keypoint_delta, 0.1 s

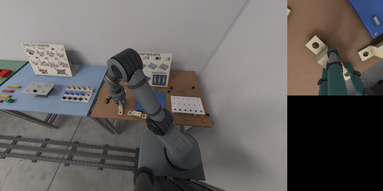R -175 691 376, 0 100 0, 100 0 -4, 49. Base. Head 5 56. Camera 1587, 0 83 56, 100 0 0

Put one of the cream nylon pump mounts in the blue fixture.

R535480505509500500491500500 B500500500
